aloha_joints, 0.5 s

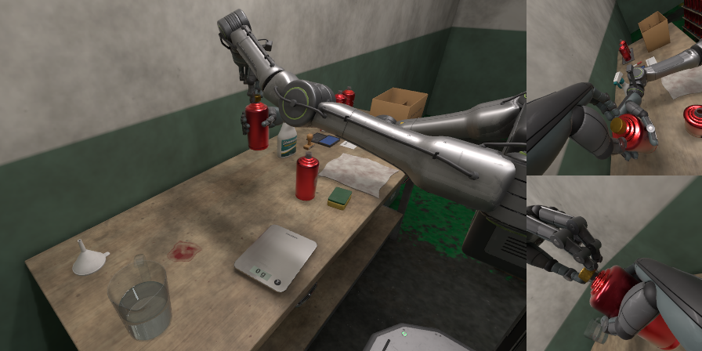R joints 65 6 38 98 -65 12, 828 81 287, -40 91 0, 91 40 0, 47, tips 18 19 147, 24 90 148, 4 78 149, -15 82 144, -33 97 129. L joints 92 14 31 49 -95 -44, 846 55 373, 0 0 -100, -39 92 0, 45, tips 18 -24 148, 28 -87 150, 8 -87 149, -12 -48 78, -26 -47 71. Torso joints 727. Camera 163 801 677, 56 -64 -53, -76 -65 0
[1.606, 0.249, 0.545, 0.856, -1.662, -0.767, 0.40, 0.018, -0.024, 0.148, 0.028, -0.087, 0.150, 0.008, -0.087, 0.149, -0.012, -0.048, 0.078, -0.026, -0.047, 0.071, 1.140, 0.108, 0.669, 1.706, -1.128, 0.201, 0.41, 0.018, 0.019, 0.147, 0.024, 0.090, 0.148, 0.004, 0.078, 0.149, -0.015, 0.082, 0.144, -0.033, 0.097, 0.129, 0.727]

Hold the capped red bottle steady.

[1.594, 0.249, 0.573, 0.857, -1.673, -0.755, 0.40, 0.018, -0.024, 0.148, 0.028, -0.087, 0.150, 0.008, -0.087, 0.149, -0.012, -0.048, 0.078, -0.025, -0.047, 0.071, 1.143, 0.109, 0.672, 1.700, -1.127, 0.207, 0.28, 0.018, 0.038, 0.145, 0.024, 0.080, 0.147, 0.005, 0.067, 0.144, -0.015, 0.078, 0.143, -0.033, 0.094, 0.129, 0.727]
